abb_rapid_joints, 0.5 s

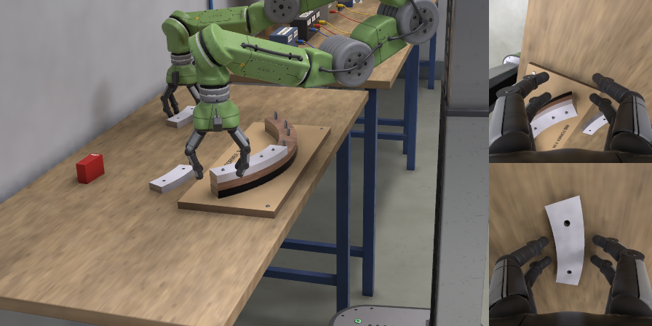R joints 1 40 17 27 148 102 -21, 652 -211 20, -1 0 -100, -98 22 1, 66, tips 18 -41 146, 18 41 147, -18 41 147, -18 -41 146. L joints 36 -22 76 56 125 141 -76, 403 427 115, 0 0 -100, 97 24 0, 66, tips 19 41 147, 18 -41 146, -18 -40 146, -18 41 146. Torso joints 789. Base. Camera 49 1841 710, 19 -91 -37, -98 -19 -5
T_ROB_R: MoveAbsJ [1.3,40.3,17.5,27.0,148.0,102.4,-20.7], vmax, fine, tool0;
T_ROB_R: g_MoveTo 66.3;
T_ROB_R: Set_thumb [18.4,-40.8,146.1];
T_ROB_R: Set_index [18.4,41.4,146.6];
T_ROB_R: Set_middle [-18.4,41.4,146.6];
T_ROB_R: Set_ring [-18.4,-40.9,146.2];
T_ROB_L: MoveAbsJ [35.7,-22.1,76.0,55.9,125.3,141.3,-76.4], vmax, fine, tool0;
T_ROB_L: g_MoveTo 65.5;
T_ROB_L: Set_thumb [18.6,40.7,146.8];
T_ROB_L: Set_index [18.4,-40.8,146.4];
T_ROB_L: Set_middle [-18.4,-40.3,146.2];
T_ROB_L: Set_ring [-18.4,41.0,146.1];
Set_torso [788.6];
Set_base [0.0,0.0,0.0];

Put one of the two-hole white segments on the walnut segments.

T_ROB_R: MoveAbsJ [1.3,40.4,17.1,27.0,148.2,101.9,-20.4], vmax, fine, tool0;
T_ROB_R: g_MoveTo 42.2;
T_ROB_R: Set_thumb [18.4,-27.8,146.2];
T_ROB_R: Set_index [18.4,28.6,146.7];
T_ROB_R: Set_middle [-18.4,28.6,146.6];
T_ROB_R: Set_ring [-18.4,-28.2,146.2];
T_ROB_L: g_MoveTo 65.7;
T_ROB_L: Set_index [18.4,-41.7,146.4];
T_ROB_L: Set_middle [-18.4,-41.2,146.2];
T_ROB_L: Set_ring [-18.4,41.5,146.1];
Set_base [0.0,-0.1,0.0];
